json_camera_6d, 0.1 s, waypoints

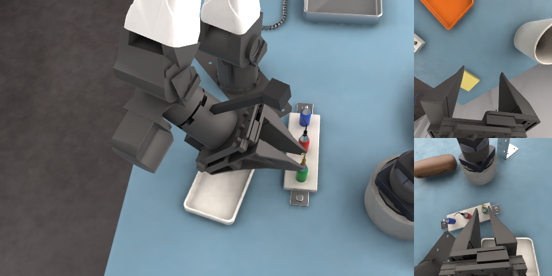R 113 24 653, 76 52 40, -28 81 -52, 22. L 63 418 333, 11 55 83, 52 68 -52, 75. Camera 1470, -7 -55 -83
{"right": {"position": [0.113, 0.024, 0.653], "rotation": [0.591, -0.287, -0.754, -0.277, 0.806, -0.523], "gripper": 0.022}, "left": {"position": [0.063, 0.418, 0.333], "rotation": [0.848, -0.487, 0.211, 0.520, 0.682, -0.515], "gripper": 0.075}}

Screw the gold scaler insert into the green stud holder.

{"right": {"position": [0.113, 0.028, 0.647], "rotation": [0.646, -0.559, -0.520, 0.168, 0.768, -0.618], "gripper": 0.022}, "left": {"position": [0.063, 0.417, 0.333], "rotation": [0.848, -0.486, 0.211, 0.519, 0.682, -0.515], "gripper": 0.075}}
